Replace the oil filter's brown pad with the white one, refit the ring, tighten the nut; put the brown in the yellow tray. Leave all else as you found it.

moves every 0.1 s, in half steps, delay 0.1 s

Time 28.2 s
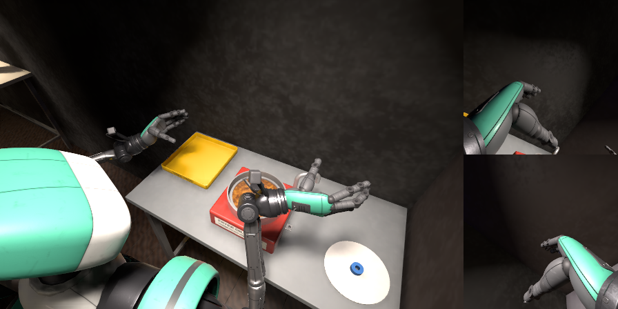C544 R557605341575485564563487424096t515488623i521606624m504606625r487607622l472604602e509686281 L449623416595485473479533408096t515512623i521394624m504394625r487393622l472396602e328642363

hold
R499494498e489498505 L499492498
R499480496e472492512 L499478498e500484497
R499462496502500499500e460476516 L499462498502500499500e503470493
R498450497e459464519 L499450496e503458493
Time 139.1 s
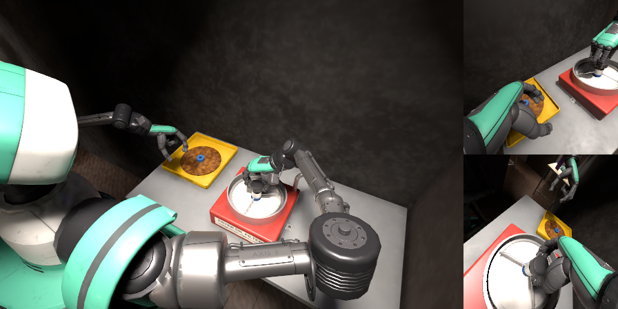C544 R516662379500600499421501562038t513520624i524573625m507574625r490541557l478541551e537591287 L446648410531591471431501427051t515486625i523420626m507420625r490460566l479461560e329616399

R497502500502580499500t505530491m500484495e496490459
R497502500502574499500r499502499
R497502500502572499500t505532490i498484496m500483494e498510480 Le498498501
R498502501500574497500t505533489r500501500e498524490
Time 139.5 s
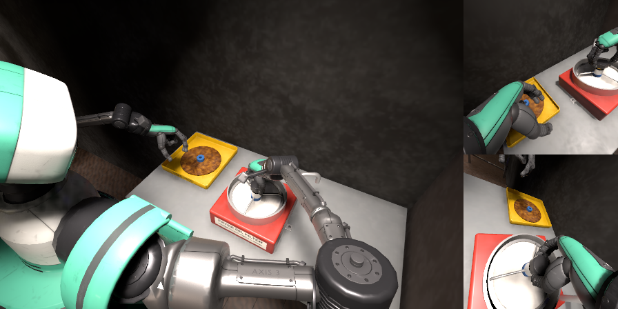C544 R516662379500600500472500596039t514520624i524573625m506574625r490542556l478542551e536589277 L446648410531591471431501427051t515486625i523420626m507420625r490460566l479461560e329615399

R498500501499578498500
R500500503502580499500
R500500503500590497500t505534489i498483496m499482494
R500500503500604497500
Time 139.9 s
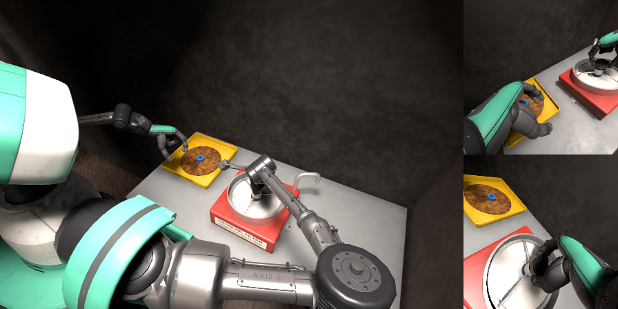C544 R516662379499600500529501596039t514520624i524573625m506574625r490543556l478542551e537592277 L446648410531591471431501427051t515486625i523420626m507420625r490460566l479461560e329615399

R501500504500612497500t505534489e503490603
R501500504500616497500
R502500503499618498500
R502500503499618498500e478510611
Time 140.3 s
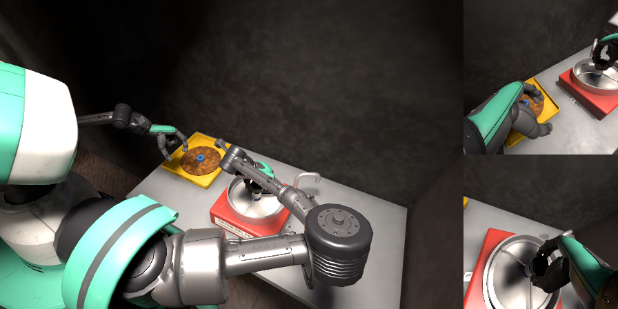C544 R516662380499600501590501544038t514520624i524573625m505574625r490543556l478542551e536592297 L446648409531591471431501427051t515486625i523420626m507420625r490460566l479461560e329615399

R502500503499618498500
R501500502497616500500e467494589
R500498500497586500500e473476563
R500498500496540498500
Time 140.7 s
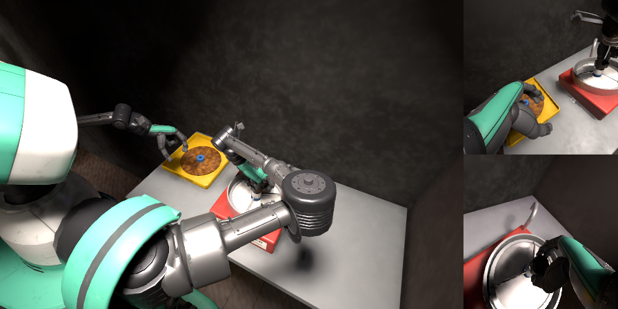C544 R516662380499600501591501459038t514520624i524573625m505574625r490543556l478542551e530593317 L446648410531591471431501427051t515486625i523420626m507420625r490460566l479461560e329615399

hold
R500498500500500500500
Rt505530491i498485496m501484495
Rt504527493i498486497m501486496
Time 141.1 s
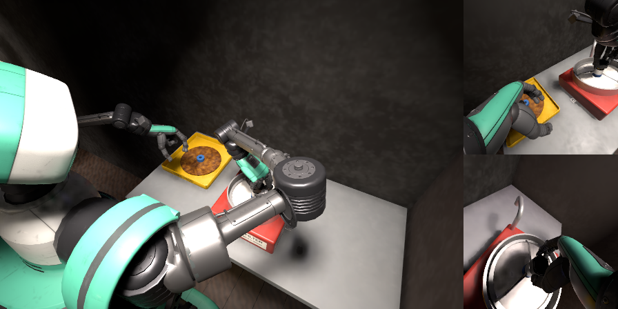C544 R516662380500600500582500443038t514520624i524573625m505574625r490543556l478542551e529591321 L446648410531591471431501427051t515486625i523420626m507420625r490460566l479461560e329615399

Rt502513498i499493499m500493499
Rt499500500i501500500m499500500e498486501
R500500503500498500500t500499500i500501500m499501500
R498500501t500499500i500502500m499502500
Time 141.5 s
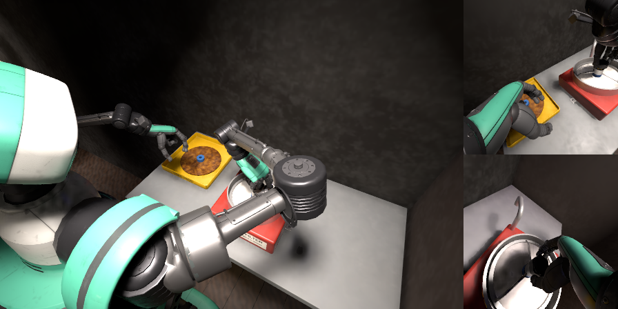C544 R517662380500600500582500443041t514518624i524574626m506575626r490543556l478542551e528590321 L446648410531591471431501427051t515486625i523420626m507420625r490460566l479461560e329615399

R500500500500488500500t500499500i499502500e498486501
R500500500500470500500t500497500i500503500m500502500
R497498500500440500500t500492500i500507500m501507500r500500503l500499501
R497498500500412500500t501494500i500505500m501507499r500500504l501498505e521482446
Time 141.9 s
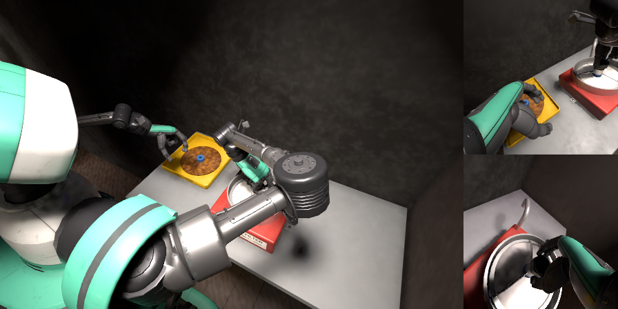C544 R516662380500600500591500458046t514516624i524577626m505578626r490543556l478542551e529587320 L446648410531591471431501427051t515486625i523420626m507420625r490460566l479461560e329615399

R498500497499396498500m501504499r500499504l500498504
R498500497499390498500t501500500m501499500r500498506l501498504
R499498498500390500500r500497504l501499504
R499500498500390500500t500501500r500498503l501500504
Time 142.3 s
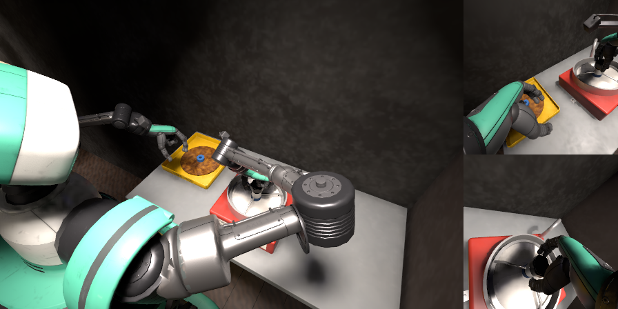C544 R516662380500600499590500544055t515512624i524581626m506582626r490541563l479539556e535586300 L446648410531591471431501427051t515486625i523420626m507420625r490460566l479461560e329616399

R498500497500390500500r500499503e510512388
R499500496500394500500
R500498497501402502500l500500501
R502502496500414503500
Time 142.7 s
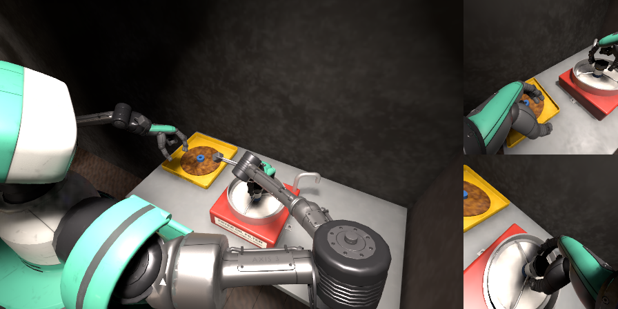C544 R515662379501600499532501595054t515512624i524581626m507581626r490540566l479539559e537588280 L446648409531591471431501427051t515486625i523420626m507420625r490460566l479461560e329615399

R503500498501424502500
R503500500501428502500
R503498500501430502500
R502498499500432503500
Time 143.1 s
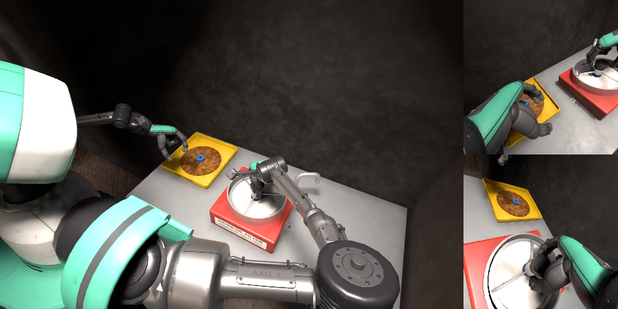C544 R516662379501600500477501597054t515512624i524581626m507581626r490540566l478539559e536589277 L446648410531591471431501427051t515486625i523420626m507420625r490460566l479461560e329615399

R503500498498428501500
R502500499498420501500
R500498500501414502500
R503498500501404502500
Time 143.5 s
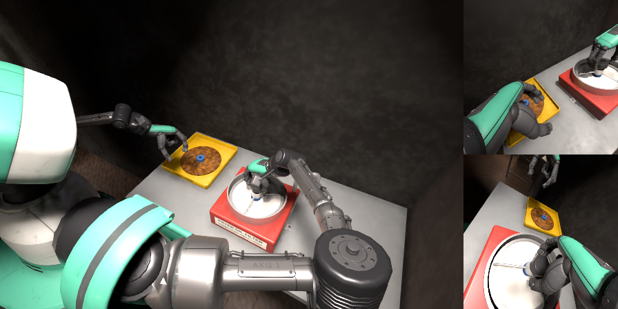C544 R516662378501600499433501574054t515512624i524581626m507581626r490540566l479539559e537590282 L446648410531591471431501427051t515486625i523420626m507420625r490460566l479461560e329615399

R503498500498394501500e499504589
R501500502498390501500
R501500502498390501500e484502606
R503500500499388498500
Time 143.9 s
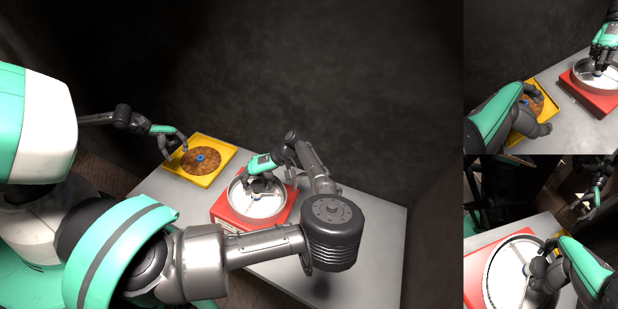C544 R516662379500600501400500495054t515512624i524581626m507581626r490540566l479539559e535592304 L446648410531591471431501427051t515486625i523420626m507420625r490460566l479461560e329615399

R503500500499388498500
R503500500496390498500e466496587
R504500502498390497500
R502498503498390497500e468484559
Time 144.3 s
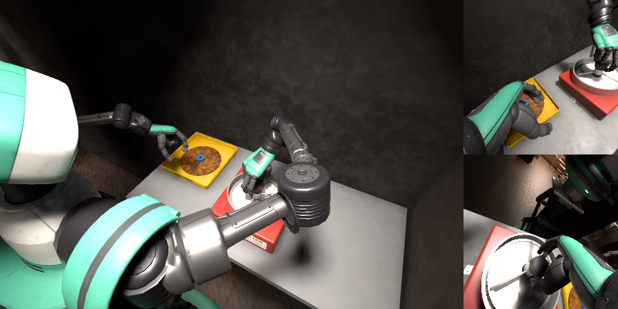C544 R517662379499600501436500423054t515512624i524581626m507581626r490540566l479539559e528592322 L446648410531591471431501427051t515486625i523420626m507420625r490460566l479461560e329615399

R501500502498392497500t500502500i500498500m500498500
R501498502499420496500t500507500i500493500m500492500
R503498500499456496500t500512500i500488500m500487500
R503498500498482497500t500508500i500492500m500492500
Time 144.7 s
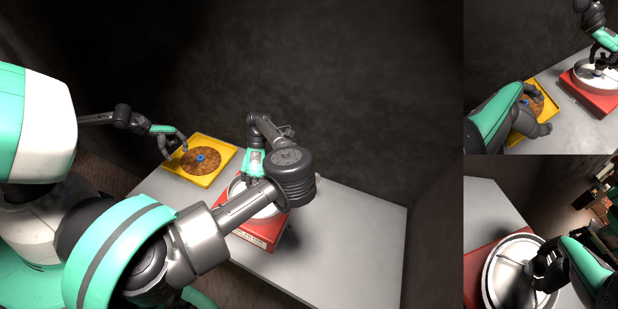C544 R517662380499600500487500401046t515516624i524577626m507577626r490540566l478539559e525590327 L446648410531591471431501427051t515486625i523420626m507420625r490460566l479461560e329615399

Rt500508499i500497499m500496498r500500499l500500499
R503500500502504499500t502525493i499490497m499489495r500500497l500500498
R502500499502512499500t504540485i498482495m499481492l501500497
R500500497500548500500t504541484i498480495m499479492r500500497e506504491
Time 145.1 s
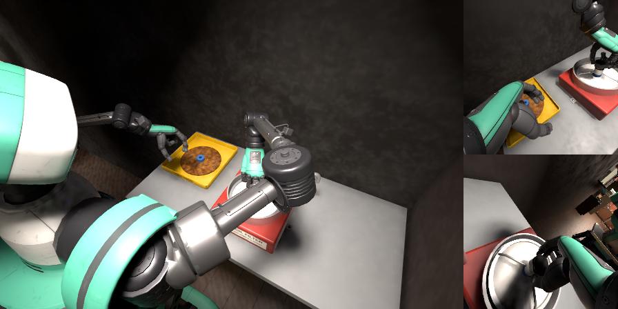C544 R517662380500600500490500401039t515520624i524574625m506575625r490540564l478539558e524589327 L446648410531591471431501427051t515486625i523420626m507420625r490460566l479461560e329615399

R500500497500588500500t504538486r500500497l501501497
R499500496500608500500t503534488i498481495m500480493e523512460
R499500496501614502500t504537486i497480495m500478492r500500497l500501498
R498500497501616502500t504539485i497480495r500501497l500500498e534506423
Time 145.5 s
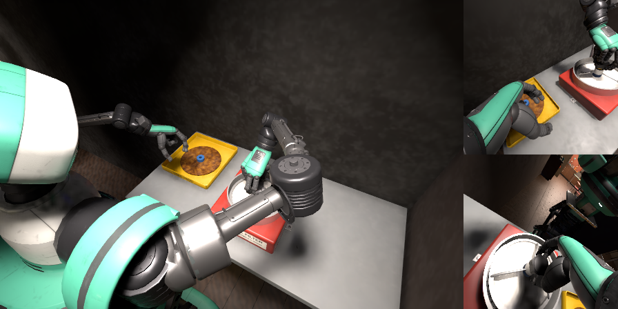C544 R517662379501600500432500427038t515521624i525573625m506574625r490540561l479540555e527591323 L446649410531591471431501427051t515486625i523420626m507420625r490460566l479461560e329615399

R498500497501616502500t505537486i497482495m499479493l500500498
R498500497502614499500t505535488i497482496m499480494r500501497l500501498e528494397
R496500498502614499500t504534489i497483496m499481494l500501498
R496500498503616500500t504533489i498484496r500501498
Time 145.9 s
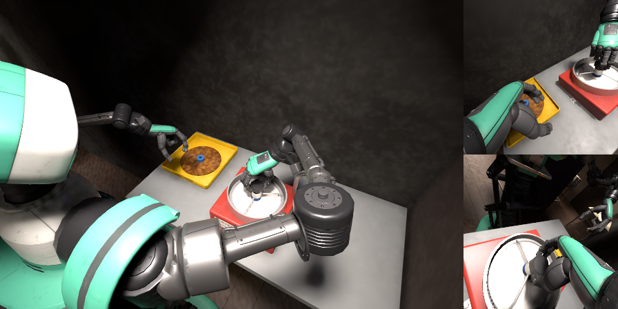C544 R517662379501600499400501505038t515521624i524573625m506574625r490541558l478541552e535592305 L446648410531591471431501427051t515486625i523420626m507420625r490460566l479461560e329615399

R496500498503616500500t504532490i498485496m499483494l500501499e507492398
R497500500503604500500t504530491i498486497m500484495r500502499
R497500500503588500500t504529491
R497502500502580499500
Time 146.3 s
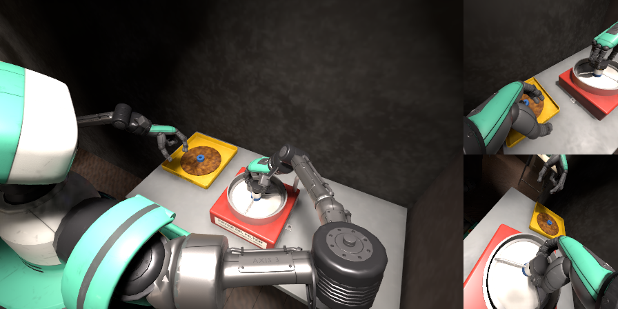C544 R516662379501600499434501576038t515520624i524573625m506574625r490542556l478542551e537590285 L446648410531591471431501427051t515486625i523420626m507420625r490460566l479461560e329615399

R497502500502576499500t504528492
R497502500502574499500t504530491
R497502500500572500500t504531490i498485496m499483494e499516484 Le500502500
R497502500500574500500
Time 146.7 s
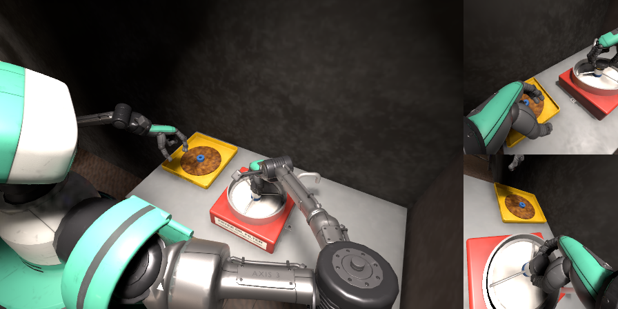C544 R516662379500600499492501600038t515520624i524573625m506574625r490543556l478542551e536591276 L446648410531591471431501427051t515486625i523420626m507420625r490460566l479461560e329615399

R498500501502580499500t504532490i498484496
R500500503500584497500t504533489m500482494
R500500503500596497500t504534489i498483496
R500500503502608499500
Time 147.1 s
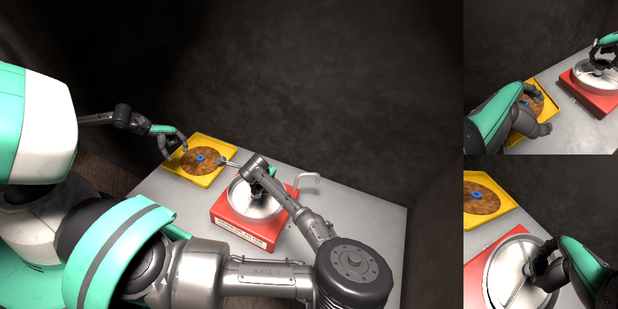C544 R516662379499600499553501585038t515521624i524573625m506574625r490543556l478542551e537592283 L446648409531591471431501427051t515486625i523420626m507420625r490460566l479461560e329615399

R501500504502614499500e500496608
R501500504499614498500
R502500503499614498500e481504616
R502500503499616498500
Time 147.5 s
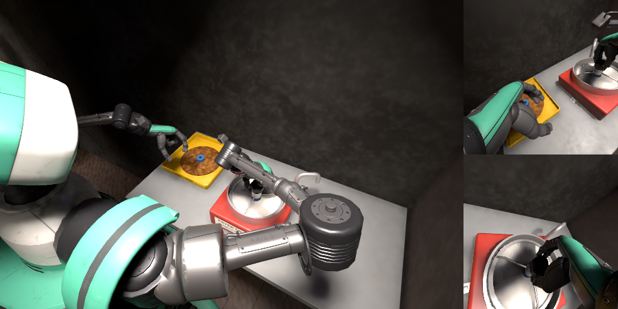C544 R516662380499600500597501526038t515520624i523573625m506574625r490543556l478542551e536592299 L446648409531591471431501427051t515486625i523420626m507420625r490460566l479461560e329616399

R501500502499616498500e471512591
R501500502499608498500t505533489i498484496e469486578
R500500500499570498500e476476553
R500498500499528498500
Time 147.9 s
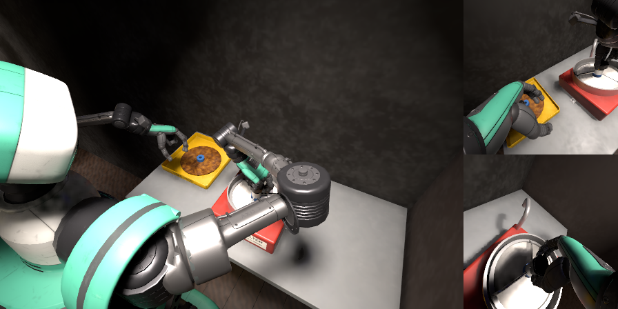C544 R516662380500600501586500448038t514521624i523573625m506574625r490543556l478542551e530592318 L446648410531591471431501427051t515486625i523420626m507420625r490460566l479461560e329615399

hold
Rt504530491i498485497m500483495
Rt503520495i499490498m500489497
Rt501508499i500496499m500496499
Rt500499500i500500499m500500499e498490501
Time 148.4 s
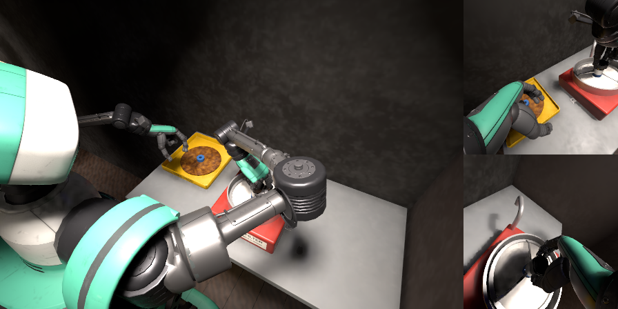C544 R516662380500600500582500443039t515520624i524573625m506574626r490543556l478542551e529591321 L446648410531591471431501427051t515486625i523420626m507420625r490460566l479461560e329616399

Rt500499500i500501500m500501500
R498500501500496500500t500499500i500502500m500502500
R498500501498482501500t500498500i500502500m500502500e500486497
R500500500498462501500t500494500i500505500m500504500r500500501l500500501
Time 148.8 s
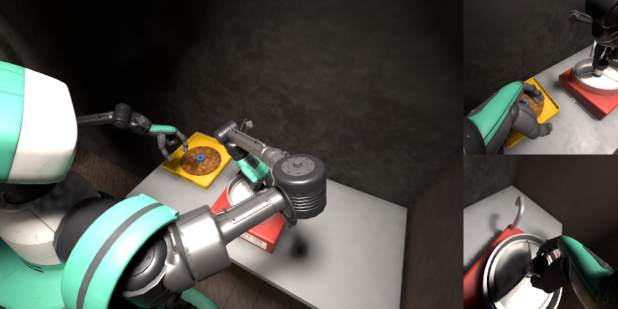C544 R516662380500600500584500446043t515518624i524576625m506577626r490543556l478542551e528588321 L446648410531591471431501427051t515486625i523420626m507420625r490460566l479461560e329615399

R500500500500430500500t500493500i500507500m500507500r500500503l501498503e514476464
R499500498500402500500t500495500i500505500m500505500r500499503l501497504
R498498497500390500500i500502500m500501500r500498507l500499504
R497500495500388500500t501500500r500499504l500499502
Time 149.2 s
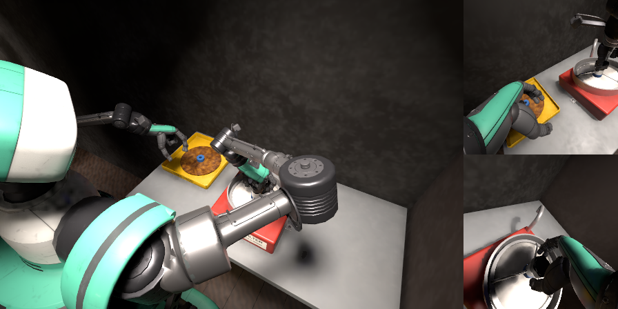C544 R516662380500600500600500491055t514512624i524582625m506583626r490542558l479540554e531585314 L446648410531591471431501427051t515486625i523420626m507420625r490460566l479461560e329615399

R498498497500388500500r499500504l500500502
R499500498500388500500r500500502
R499500498500390500500r500500502l500500502
R499500496501394502500r500500502
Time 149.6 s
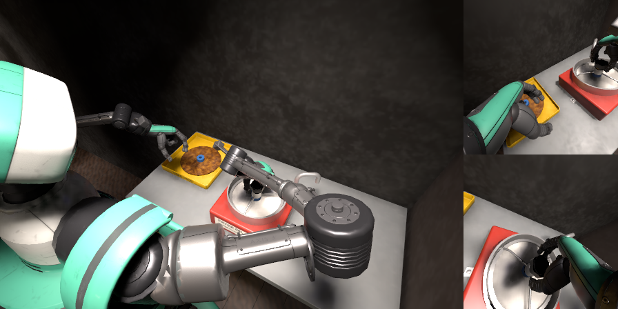C544 R516662380500600499573501568055t515512624i524582625m506582626r490541563l478540557e537586292 L446648410531591471431501427051t515486625i523420626m507420625r490460566l479461560e329615399

R500498497501406502500r500500502l500500502e495506433 Le501500502
R500498497501420502500r500499501
R502498499501428502500r500499501l501500501
R502500499501430502500
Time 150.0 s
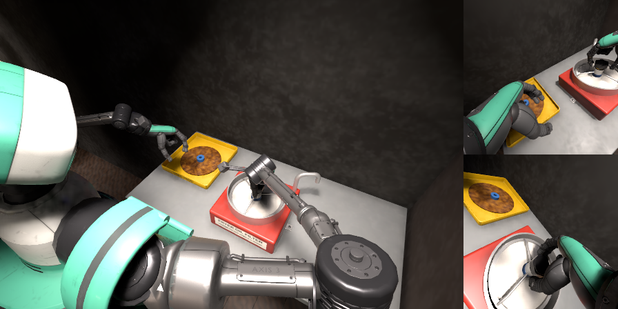C544 R515662379501600499504501600055t515512624i524582625m506582626r490541566l478539559e536588277 L446648409531591471431501427051t515486625i523420626m507420625r490460566l479461560e329615399

R504500499501432502500
R504498499501432502500
R502498499500428503500
R500500500498420501500
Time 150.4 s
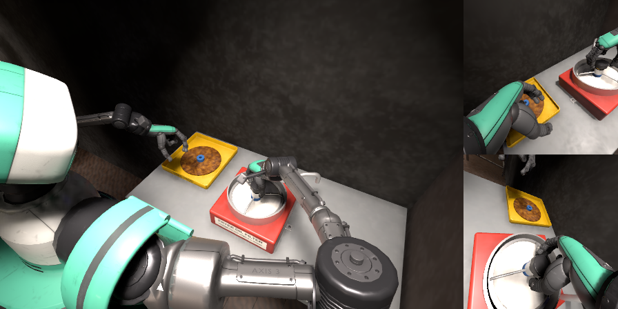C544 R516662379501600500460501592055t515512624i524582625m506582626r490540566l479539559e536589278 L446648410531591471431501427051t515486625i523420626m507420625r490460566l479461560e329615399

R500500500500412500500
R502498499500402500500
R503498500498394501500
R501500502498388501500e489502603
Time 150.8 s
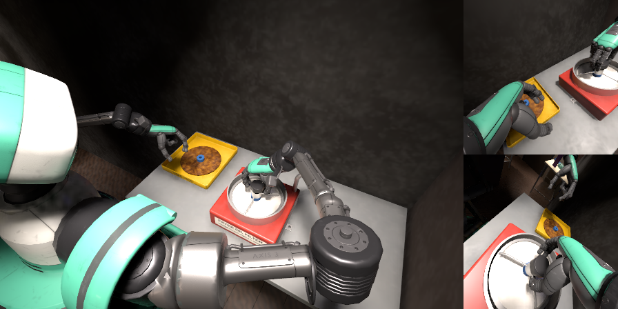C544 R516662378501600500408501540055t515512624i524582625m506582626r490540566l479539559e537592295 L446648410531591471431501427051t515486625i523420626m507420625r490460566l479461560e329615399

R501500502500386500500
R504500502499386498500
R503500500497386500500e467496596
R501500502496386498500
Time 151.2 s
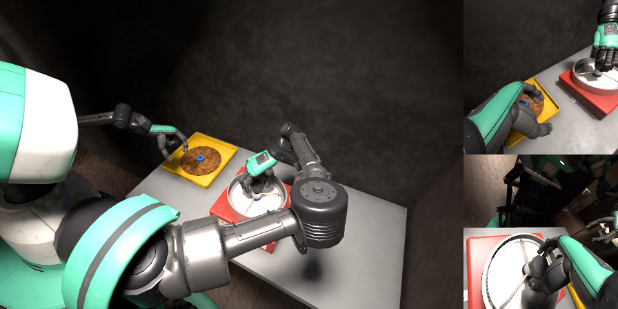C544 R517662379499600501410500457055t515512624i524582625m506582626r490540566l479539559e531592316 L446648410531591471431501427051t515486625i523420626m507420625r490460566l479461560e329615399

R502498503498386497500
R502500503499388496500e472488551
R503500500499388496500t500501500i500499500m500498499
R503498500498414497500t500507500i500493500m500493499
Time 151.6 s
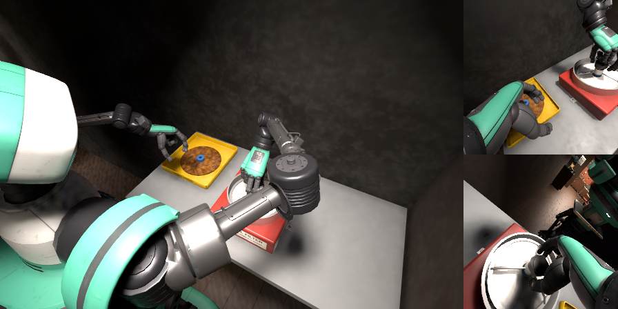C544 R517662379499600501462500407055t515512624i524582625m506582626r490540566l479539559e526591325 L446648410531591471431501427051t515486625i523420626m507420625r490460566l479461560e329615399

R503498500498454497500t500512500i500488500m500488500e492488510
R503500500500480497500t500512500i500488500m500489500
Rt500506499i499498499m500498499r500500499
R501500502500504497500t501523494i498491498m500491496r500500497l500500498
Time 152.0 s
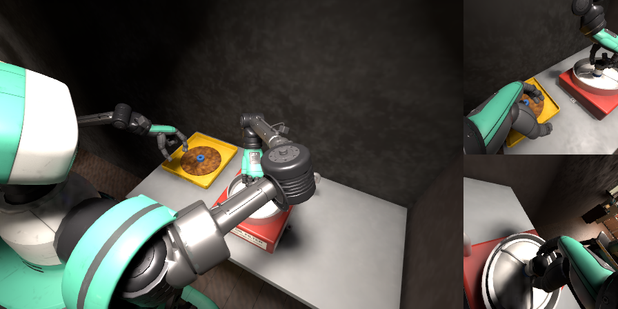C544 R517662379500600500505500400041t515518625i524574626m506574626r490540566l479539559e524588328 L446648410531591471431501427051t515486625i523420626m507420625r490460566l479461560e329615399

R501500502499512498500t503539486i498483495m500483493
R502500499500544500500t504542484i498480495m500480493r500500497l501500497
R500500497503586500500t505543483i498477494m499477492r500500497e512510482
R499500496503610500500t505538486i497479495m499478493r500500497l501501498
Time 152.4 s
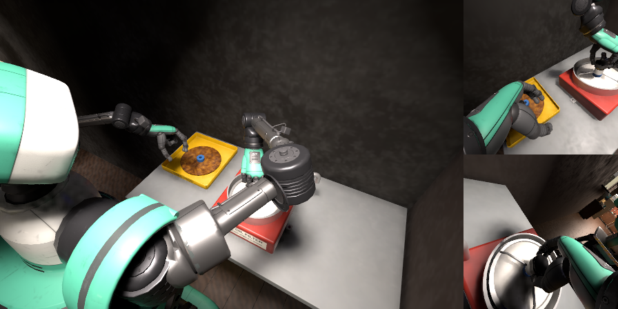C544 R517662380500600500489500401038t515521624i524574625m507575625r490540563l479540557e524590328 L446648410531591471431501427051t515486625i523420626m507420625r490460566l479461560e329615399

R499500496500616500500t506541483i497477494m499476492r500500497l500500498
R498500497501618502500t506541484i497479494m499478492r500500497l500500498e533508435
R498500497501618502500t505538486i498481495m499480493l500500498
R498500497503616500500t504535488i498483496m500482494r500501497l500501498
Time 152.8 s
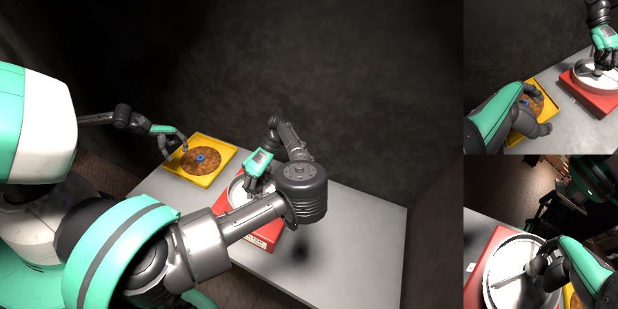C544 R517662379501600500412500453038t515520624i524573625m506574625r490540560l479540554e532592313 L446648410531591471431501427051t515486625i523420626m507420625r490460566l479461560e329615399

R498500497502616499500t504533489i498484496m500483494l500501498e526496391
R496500498502618499500t504531490i498485496m500484495
R496502498503618500500t504530491i498486497m499485495r499501499l500501499e510490395
R497500500503608500500t504530491l500501499
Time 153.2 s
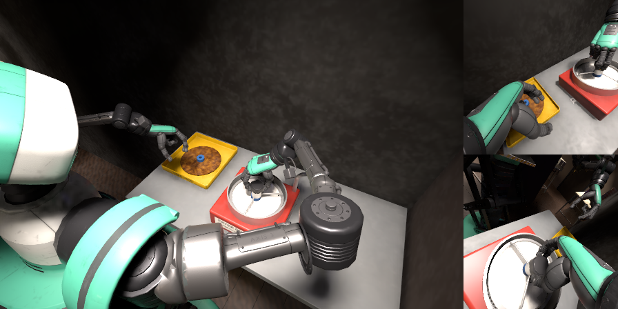C544 R516662379501600499408501538039t515520624i524573625m506574625r490541557l479541552e537591291 L446648410531591471431501427051t515486625i523420626m507420625r490460566l479461560e329615399

R497500500503594500500r500501499
R497502500502584499500r500502499
R497502500502578499500
R497502500502574499500t504532490i498484496m500484495
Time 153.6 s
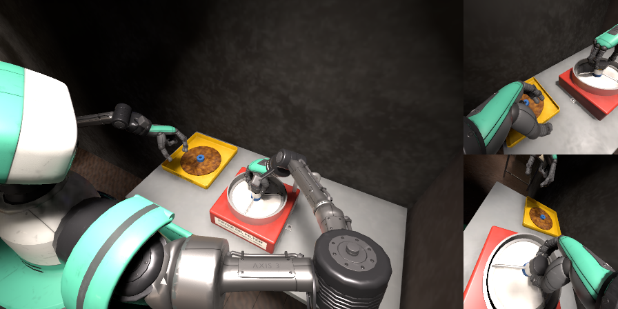C544 R516662379500600499454501589039t515520624i524573625m505574625r490542556l478542551e537590278 L446648410531591471431501427051t515486625i523420626m507420625r490460566l479461560e329615399

R497502500500570497500e498514480 Le500502500
R497502500500572497500
R498500501502576499500
R498500501502578499500t504533489m500483494
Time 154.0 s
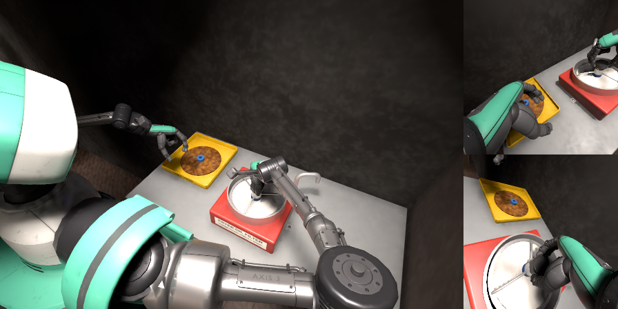C544 R516662379499600500507500600038t515520624i524573625m505574625r490543556l478542551e536592276 L446648410531591471431501427051t515486625i523420626m507420625r490460566l479461560e329615399

R500500503500588497500
R500500503499600498500
R500500503500610497500
R501500504500616497500e495496618
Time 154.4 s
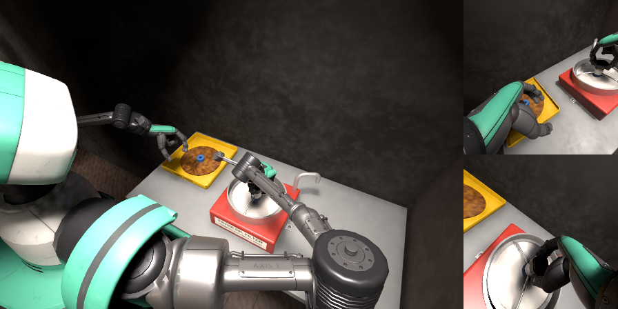C544 R516663379499600500569501572038t515520624i524573625m506574625r490543556l478542551e537593290 L446648409531591471431501427051t515486625i523420626m507420625r490460566l479461560e329615399

R502500503499616498500
R502500503499616498500e478510611
R501500502499618498500
R501500502497618500500t505534489e469496588
